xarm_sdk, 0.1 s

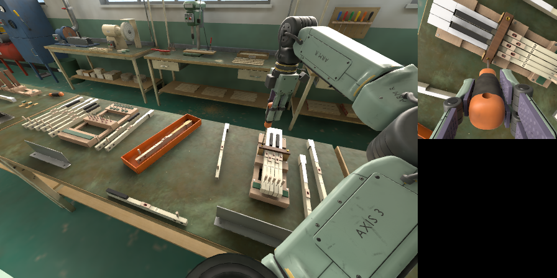R 776 -21 241, 0 0 -100, -90 -43 0, 31. Base. Camera 235 29 539, 71 26 -66, 34 -94 0
arm.set_servo_cartesian([775.8, -20.8, 240.5, 179.8, 0.1, -64.3])
arm.set_gripper_position(218)
base.move(0.0, 0.0, 0.0)

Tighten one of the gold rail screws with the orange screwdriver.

arm.set_servo_cartesian([778.1, -21.1, 238.5, 179.8, 0.1, -95.3])
arm.set_gripper_position(151)
